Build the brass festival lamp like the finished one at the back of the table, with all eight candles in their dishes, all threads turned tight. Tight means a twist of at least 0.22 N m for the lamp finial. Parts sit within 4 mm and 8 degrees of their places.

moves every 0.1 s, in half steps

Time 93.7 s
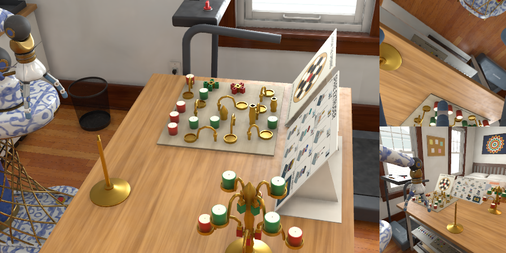C536 R369700571500600500515500599142t500418647i571541647m429541647e296618601

hold
R500494500
R500480500e500482500
R500464500e500464500
R500454500e500454500
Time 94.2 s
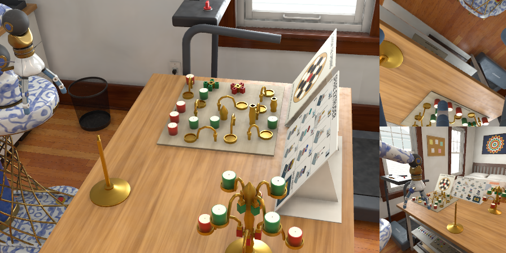C536 R369694571500600500515500599142t500418647i571541647m429541647e296614601

R500452500e500456500
R500456500e500456500
R500468500e502460499
Re502478499
hold
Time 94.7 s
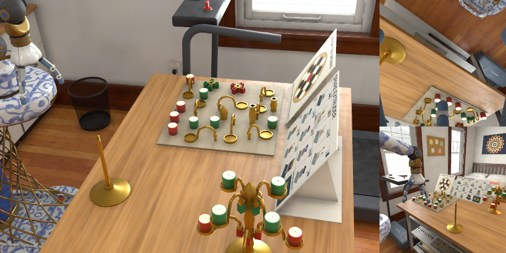C536 R369686571500600500515500599142t500418647i571541647m429541647e296604601

hold
hold
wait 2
B503501499
B509503499
B515506498
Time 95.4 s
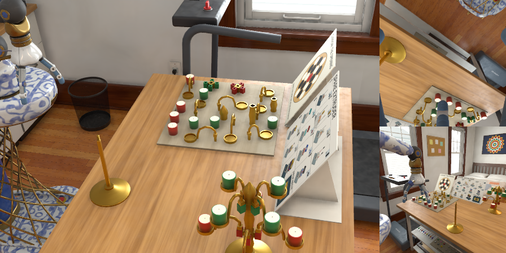C536 R370686571500600500515500599142t500418647i571541647m429541647e297604601

B520509497
B525511495
B531512494
B535513494
B539515494
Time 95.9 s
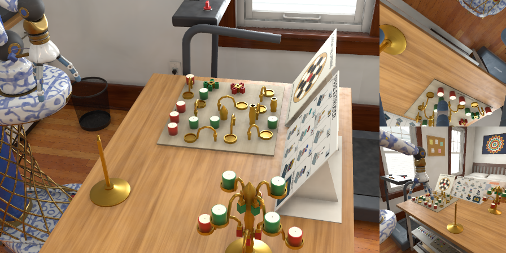C536 R385686573500600500517500599142t500418647i571541647m429541647e312604605

B543517493
B546518492
B548519492
B549520491
B550520491
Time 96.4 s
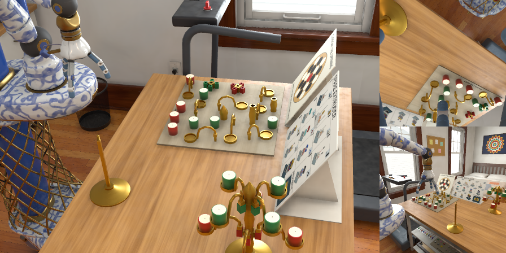C536 R408686576500600500520500598142t500418647i571541647m429541647e337604610

B550520491
B550519492
B549519492
B546518492
B544517492
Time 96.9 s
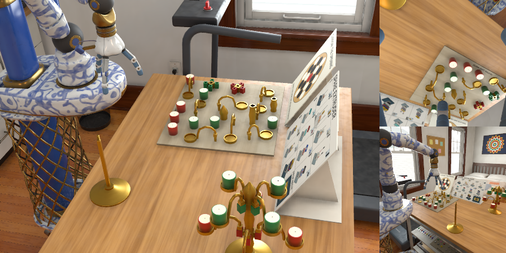C536 R434686579500600500523500597142t500418647i571541647m429541647e363604615

B541516493
B537515494
B532513495
B528511495
B523509496
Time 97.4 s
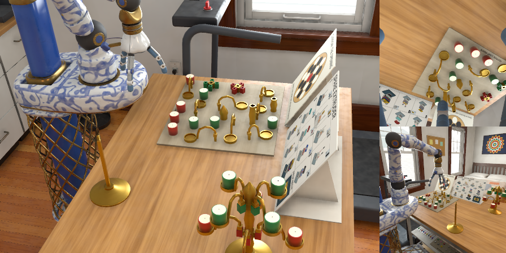C536 R452686580500600500525500597142t500418647i571541647m429541647e382604618

B517507497
B511505498
B506503499
hold
hold
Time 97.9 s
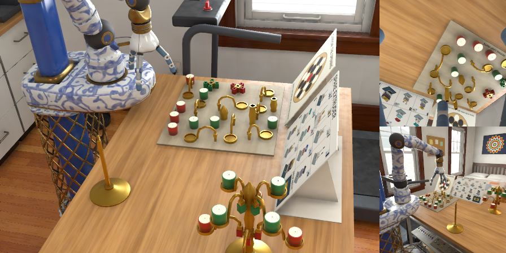C536 R458686581500600500525500597142t500418647i571541647m429541647e388604619

hold
hold
hold
E492512
E474538
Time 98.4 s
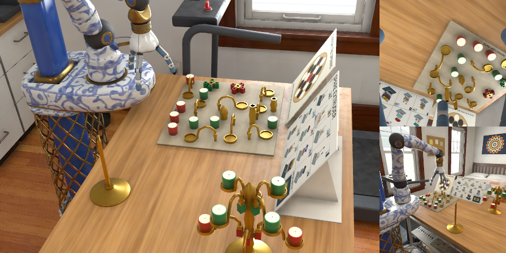C536 R458686581500600500525500597142t500418647i571541647m429541647e388604619

E453569
E439590
E439589
E455565
hold
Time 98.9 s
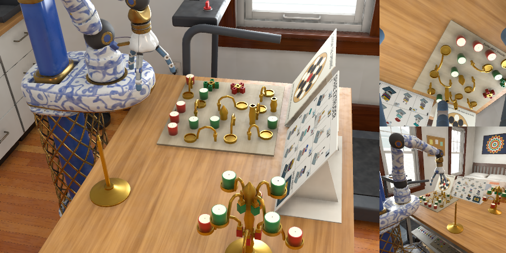C536 R458686581500600500525500597142t500418647i571541647m429541647e388604619

hold
hold
hold
hold
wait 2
Re516488521
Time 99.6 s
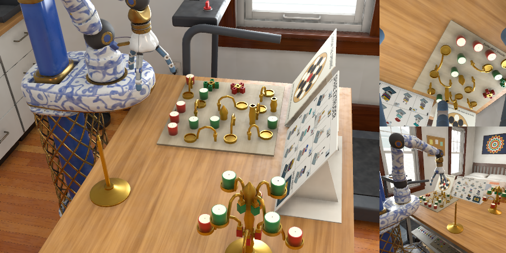C536 R458686581500600500525500597142t500418647i571541647m429541647e388604619

Re538474549
Re554470564
Re560472566
Re559478561
Re555486552
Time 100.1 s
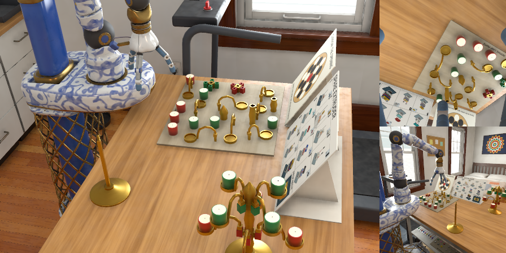C536 R458686581500600500525500597142t500418647i571541647m429541647e401598633

Re547492541
Re534496528
Re523496519
hold
Re511500509
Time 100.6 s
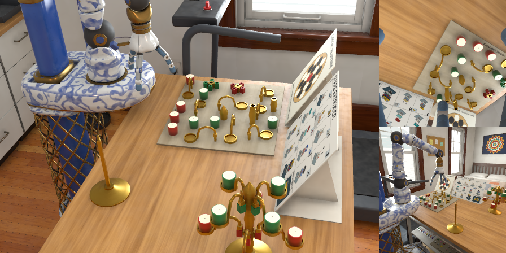C536 R458686581500600500525500597142t500418647i571541647m429541647e410596640

hold
Re509500508
hold
Rt500501500i499500500m501500500
R513504506500502500500t500507500i494497500m506497500
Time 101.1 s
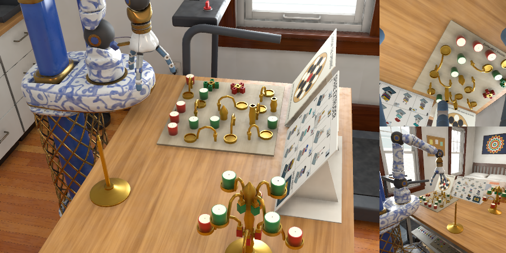C536 R458686581500600500525500597142t500418647i571541647m429541647e411596642

R530512514500506500500t500512500i490494500m510494500
R551520523500508500500t500511500i491494500m509494500
R567526528500510500500t500509499i491495499m509495499
R585532535500512500500t500506500i491495500m509495500e550506492
R598538541500514500500t500505500i490495500m510495500e560510489
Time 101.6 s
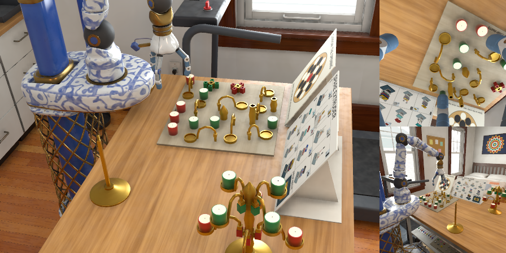C536 R475693588499600500534500594112t500435647i555532647m445532647e421597641

R604542546501516498500t500505500i490494500m510494500e569514494
R609542550500516497500t500507500i490494500m510494500
R610542548500516497500t500508500i490494500m510494500
R609542547500516497500t500508500i490494500m510494500
R609542547500516497500t500508500i490494500m510494500
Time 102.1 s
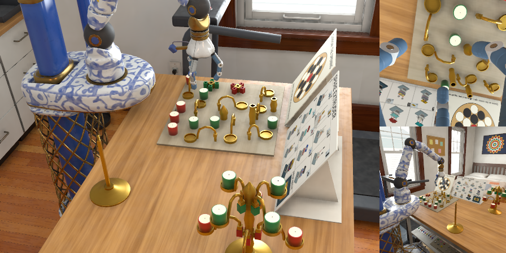C536 R500703600499600500546500589085t500444647i541524647m459524647e441603640

R609542547500516497500t500508500i490494500m510494500
R610542545500516497500t500508500i489494500m511494500
R612544546498516499500t500510500i490494500m510494500
R610544548500518497500t500512500i495497500m505497500
R610542548500516497500t500512500i496498500m504498500
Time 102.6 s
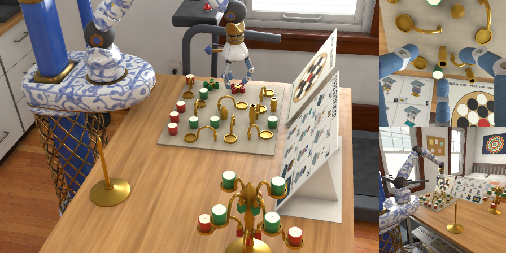C536 R532716614499600500561500579052t500461647i527516647m473516647e464616643

R610540545500516497500t500512500
R610542545500516497500t500504499i492495498m508495498
R607542545500516497500t500501500i499499500m501499500
R603540545500516497500t500502499i499499499m501499499
R592534539500514497500t500510498i492496497m508496497
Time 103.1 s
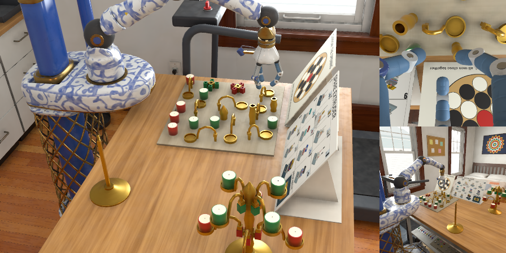C536 R560727626499600500572501570040t500469646i523513646m477513646e483640645

R577528532500510497500t500502500i502501500m498501500
R558522524500508497500t500500501
R543516517500506497500
R524508509
R509502502
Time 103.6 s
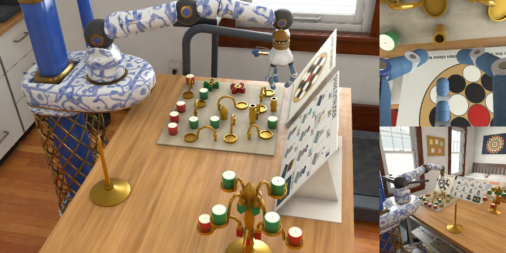C536 R571732631500600500575500566042t500471647i525514646m475514646e491661643

hold
hold
R493506499
R484512500
R480514502
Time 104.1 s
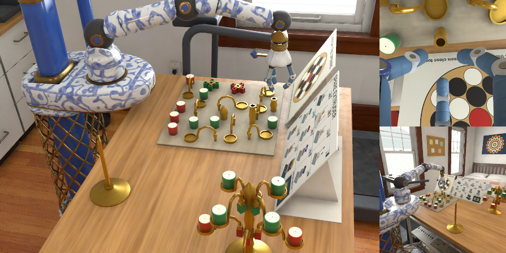C536 R569733631500600500575500566042t500471647i525514646m475514646e491658644

R482512501
hold
hold
hold
hold
R498520499
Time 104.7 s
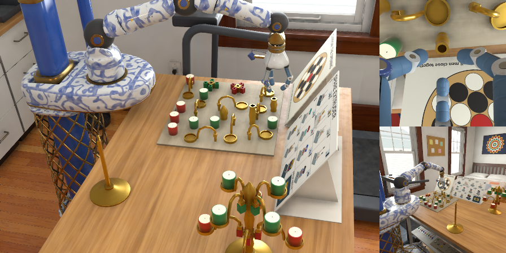C536 R568735631500600500575500566042t500471647i525514646m475514646e489654646

R498542499
R500556500
R500558500t500503500i498499500m502499500e509532508
R500550500t500505500i497498500m503498500e508528506
R500536500t500505500i497498500m503498500
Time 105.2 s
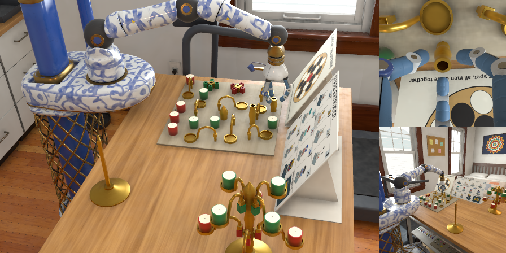C536 R568748631500600500575500566038t500473647i524514646m476514646e491661646

R500518500t500505500i496498500m504498500
Rt500505500
Rt500505500i496498500m504498500
Rt500505500
Rt500505500i497498500m503498500
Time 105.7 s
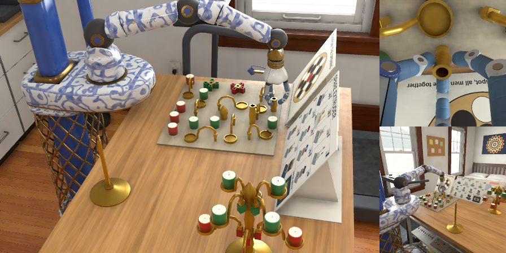C536 R568750631500600500575500566026t500481647i519511646m481511646e492662646

Rt500505500i496498501m504498501
Rt500505500
Rt500500499i496498500m502499500
Rt500503498i497498498m503498498
Rt500506497i493496496m508495496
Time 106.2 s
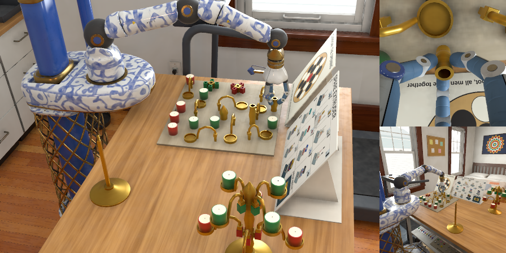C536 R568750631500600500575500566020t500484647i516509647m483510647e492662646

R498496499t500510496i490494494m511493494
R498478499i489494494m512493494
R498454499
R493428497500502500500
R480414486
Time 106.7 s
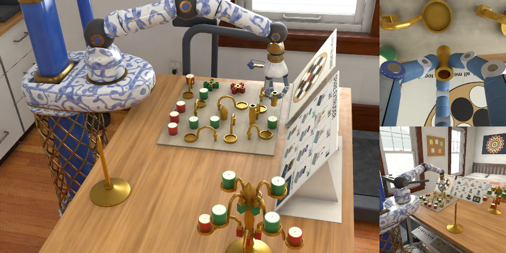C536 R567742630500600500576500565018t500486646i515509646m484509647e490656646

R449420464500506500500
R420432443499510502500
R403440432500510503500
R397444430500510503500
R397446430502512501500
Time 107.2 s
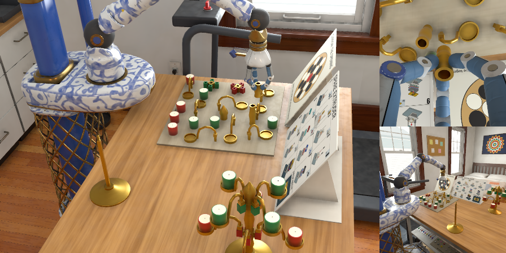C536 R547724616500600500580500560018t500486646i515509646m484509647e477630644

R399444431500512500500e438428488
R398444428499510502500
R400446430500510503500
R399446428500512503500
R397448427500512503500
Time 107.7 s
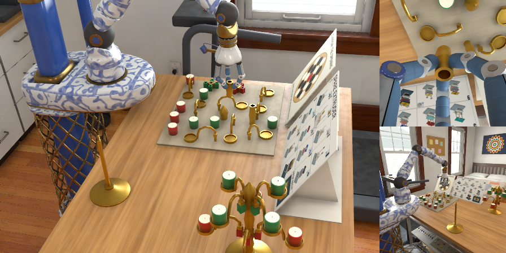C536 R521710598501600500586499551018t500486646i515509646m484509647e459613640

R397452427500512503500
R397456427499512502500
R395460426499510502500
R394466425500510503500
R392472423500512503500
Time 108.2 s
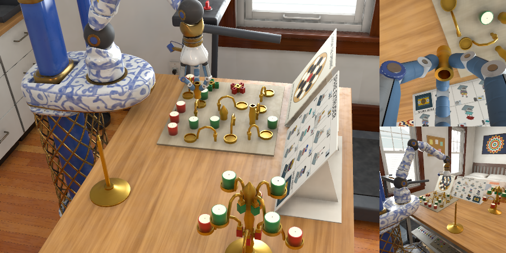C536 R493699579501600500591499543018t500486646i515509646m484509647e443605635

R392476423499512502500
R391480425499512502500
R391486425499510502500e484498479
R392490423499510502500i490495495
R392492423499512502500
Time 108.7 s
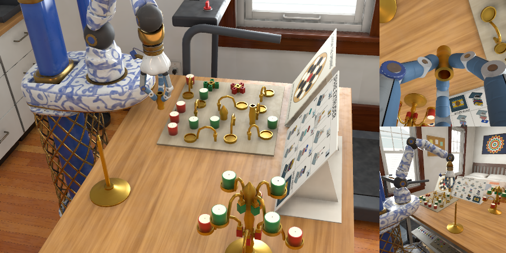C536 R465694558501600500594499533018t500486646i515509646m484509647e436603629

R391492425500512503500
R391492425500510503500
R394492427500510500500
R399494431498510499500
R413496440499510502500
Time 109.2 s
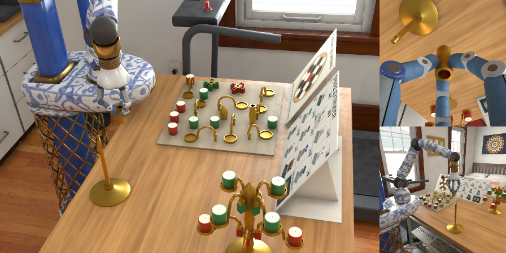C536 R436692539501600501597499524018t500486646i515509646m484509647e434606616

R428496449499508502500
R448496463m512492493
R463496475499504502500
R482498488
hold
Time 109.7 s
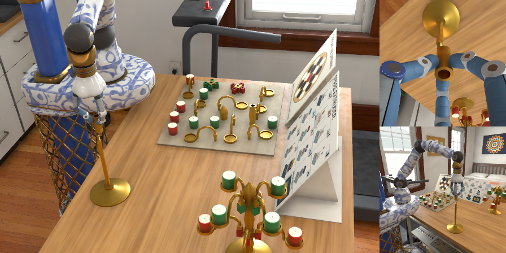C536 R423692529500600501598500519018t500486646i515509646m484509646e432610608

hold
hold
R493510499497500497500
R487522497495500496500
R491526498495500496500
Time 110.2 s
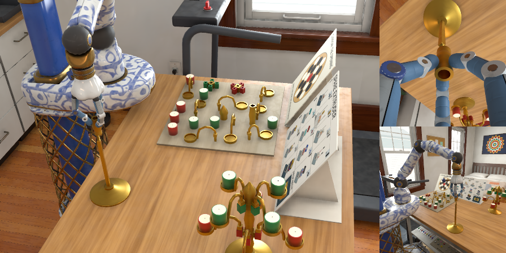C536 R422694529501600499598499519018t500486646i515509646m484509646e431610608

R497524500
R500522500
R500524500
R500528500
R500536500e513512490
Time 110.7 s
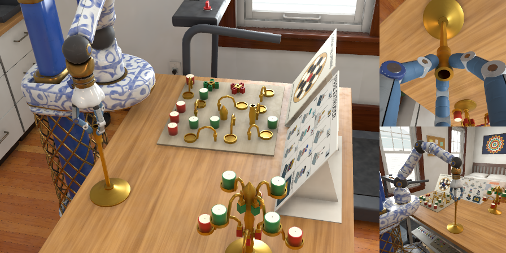C536 R422701529502600498598498519018t500486646i515509646m484509646e431611606

R500550500t499508496i491494496m512493494
R502564501
R499572502
R500572500
R497556500500500490500
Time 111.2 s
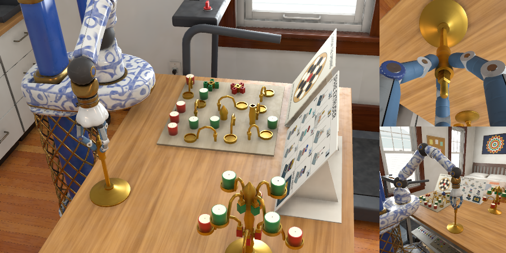C536 R422718529502600498598498519018t500485646i515508646m484509646e434616600

R497534500504500480500
R494520501504500473500
R496516499504500473500
R496514499504500473500
R497514500504500473500
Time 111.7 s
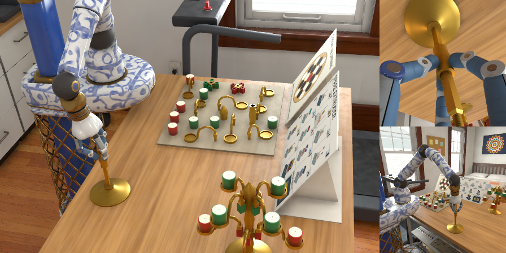C536 R421725529521598501596479518018t500486646i515508647m484509647e425619593

R497514500504500473500
R497516500506500474500
R497516500507500472500t499507498i490496495
R500518500504500473500
R500532500503500477500
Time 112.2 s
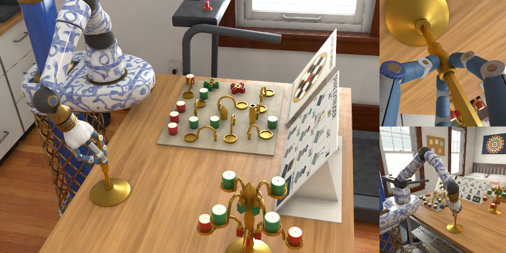C536 R421729529546589506587454517018t500487645i515509647m483510647e415624586

R502548501503500484500
R503562500t499505498i489496495m514491492e491540467
R503564503e498540470
R504554501e499534476
R504540501t499503499i492496496m512494494
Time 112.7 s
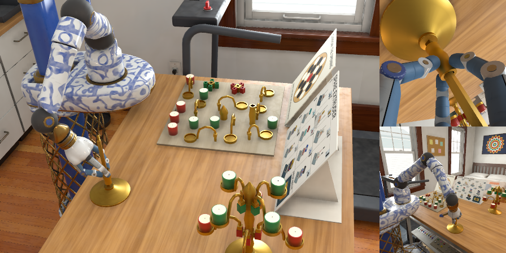C536 R421743529552585507584448516018t500487645i515509647m482510648e412634578

R504522501t500501500i497499499m504498498
Rt500499500i501500500m499500500
R504506501i501500500m499500500
Rt500498500i502501500m499500500
Rt500498500i502501500m498501500
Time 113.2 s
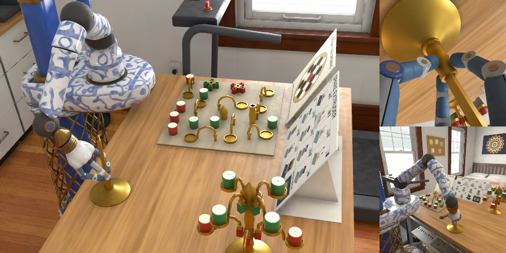C536 R421746529552585507584448516022t500486645i516510647m480511648e412635577

Rt500493501i505503500m496503500
Rt500488501i506503500m495503499
Rt500487501m498501499
Rt500493501
Rt500499501
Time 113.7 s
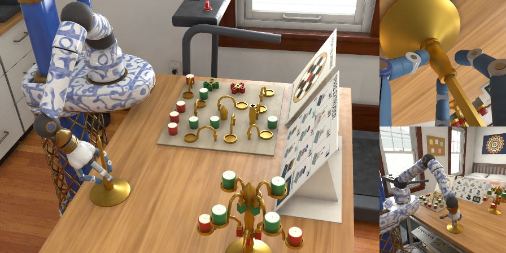C536 R421746529552585507584448516038t500472646i522513647m476513647e412635577

hold
hold
hold
R493478499
R480460496500500503500
R455456492500498516500
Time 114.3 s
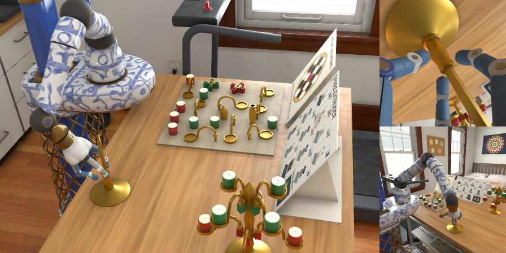C536 R418741528550586507585450516038t500473647i523513647m476513647e411633579

R434460490497498529500t500499500i501500500
R425452501496500540500
R431442522495500545500t500498500i502501500m499501500
R470430556495500542500t500497500i503502500m498502500
R511424586495500537500t500499500i502501500m499501500e565414607
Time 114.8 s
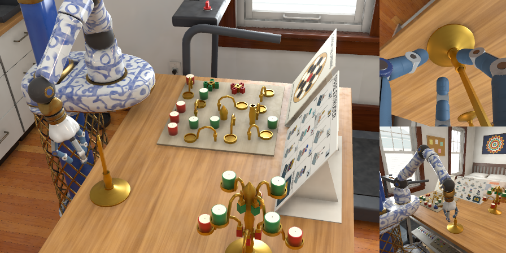C536 R403726535518598503597482518042t500471647i525514647m475514647e419620590

R538430603496504533500t500497500i503502500m497502500
R554442605497510526500t500499500i501501500
R569464605499520517500t500497500i502501500m497502500
R583486601501528511500m498501499
R593504595503534505500
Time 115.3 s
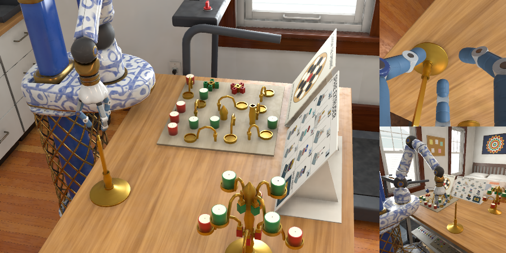C536 R420716561500600499600500501048t500468647i527516647m472516647e427602622

R598512592504536501500
R598514592503538500500
R598514592501538498500
R598516592501538498500
R596516591501540498500
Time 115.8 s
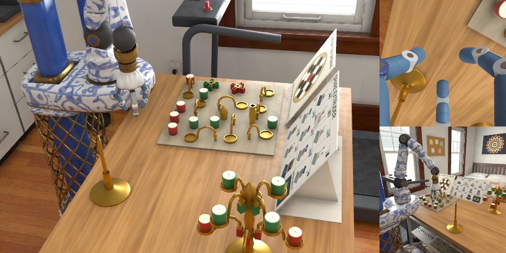C536 R445720585499600499594500467049t500467647i528516647m472516646e425598637

R595516592501540498500e515498533
R597518594501538498500e527502530
R595520595501538498500e536506529
R595522592503538497500e542510534
R594522594503538497500
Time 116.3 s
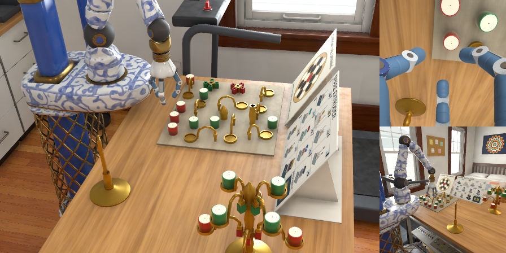C536 R467725607499600499579500439049t500467647i528516647m472516646e433599646

R594524594501540498500
R594524594501540498500
R594526591501538498500
R594526591503538497500
R594528594503538497500
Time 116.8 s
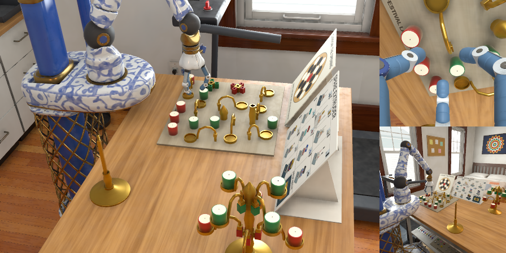C536 R494732633499600499550500414049t500467647i528516647m472516646e448606660

R594528594501538498500
R594530594501538498500
R594530591500540497500
R594528591501538496500
R591526591503532497500e539564563
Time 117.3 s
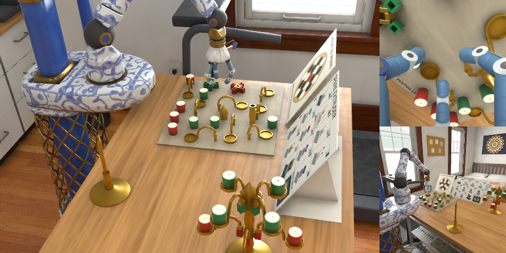C536 R519739657499600499518499402049t500467647i528516647m472516646e461620677

R587524586501526498500
R578522576501518498500
R563518562501510498500
R548510546
R533506532
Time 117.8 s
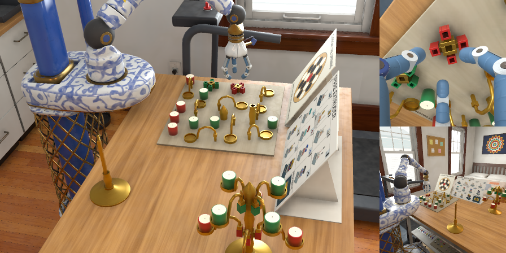C536 R535743673499600499507499400049t500467647i528516647m472516646e469635687

R517504517
hold
hold
hold
R496516499
R493536499
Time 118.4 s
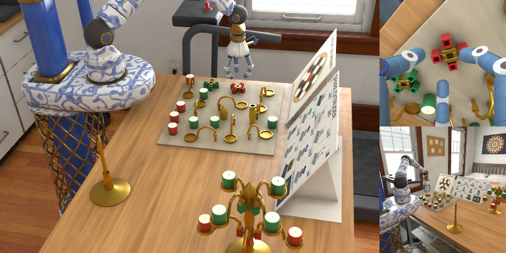C536 R536745675500600500507500400049t500467647i528516647m472516646e470637688

R494550501
R497552500t500504499i497498499m502499500
R500542500t500506499i495497499m504498500
R498530499t500506500i495497500
R500516497t500505500i496498500m504498500
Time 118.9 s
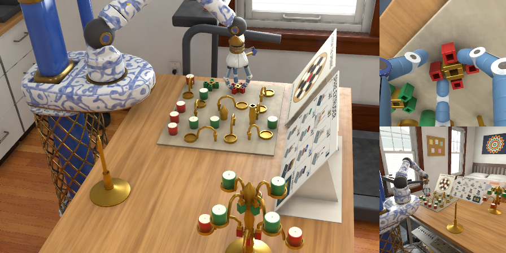C536 R536756675499600500507500400042t500472646i525514646m474515646e474643688

Rt500504500i501501500m504498500
Rt500505500m504498500
Rt500505500m499500500
R501500498t500505500
Rt500505500
